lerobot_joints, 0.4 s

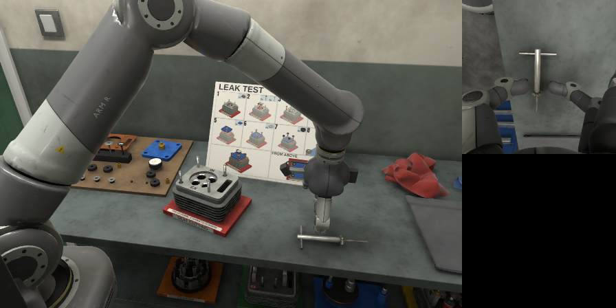R joints 46 39 -23 92 1 62 -81, 339 -527 71, 0 0 -100, 98 -18 0, 28, tips 0 -27 158, 30 122 159, 0 25 160, -30 124 157. Torso joints 709. Base. Camera -268 -321 622, 86 1 -52, 1 -100 0
{"j1.pos": 45.6, "j2.pos": 38.8, "j3.pos": -22.9, "j4.pos": 91.6, "j5.pos": 0.8, "j6.pos": 62.2, "j7.pos": -80.7, "grip.pos": 18, "thumb_x.pos": 0.0, "thumb_y.pos": -26.7, "thumb_z.pos": 158.2, "index_x.pos": 30.3, "index_y.pos": 122.5, "index_z.pos": 159.0, "middle_x.pos": 0.0, "middle_y.pos": 24.6, "middle_z.pos": 159.7, "ring_x.pos": -30.3, "ring_y.pos": 124.0, "ring_z.pos": 157.3, "t1.pos": 709.4, "forward.pos": 0.0, "left.pos": 0.0, "turn_left.pos": 0.0}

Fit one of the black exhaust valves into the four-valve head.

{"j1.pos": 47.2, "j2.pos": 39.0, "j3.pos": -23.3, "j4.pos": 91.5, "j5.pos": 1.1, "j6.pos": 62.4, "j7.pos": -81.0, "grip.pos": 19, "thumb_x.pos": 0.0, "thumb_y.pos": -26.8, "thumb_z.pos": 158.1, "index_x.pos": 30.3, "index_y.pos": 125.4, "index_z.pos": 156.2, "middle_x.pos": 0.0, "middle_y.pos": 24.7, "middle_z.pos": 159.6, "ring_x.pos": -30.3, "ring_y.pos": 123.9, "ring_z.pos": 157.5, "t1.pos": 709.4, "forward.pos": 3.0, "left.pos": 0.1, "turn_left.pos": 2.7}
